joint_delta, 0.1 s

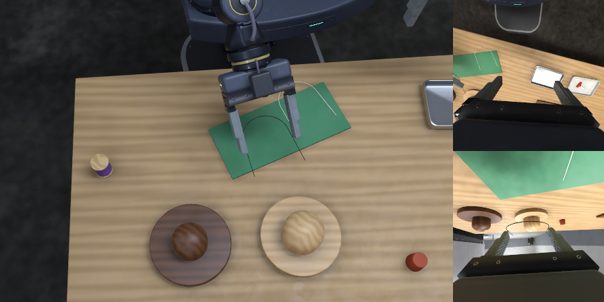R joints -2 10 12 122 -103 21 92, 523 -170 954, 80 7 -59, -8 100 0, 83. L joints -31 16 -5 77 -17 96 25, 424 134 1076, 0 0 -100, 0 100 0, 110. Torso joints 396. Camera 835 -328 1716, -37 10 -92, 23 97 1

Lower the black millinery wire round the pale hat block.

R495577494402542501440499 L500500500500500501500500
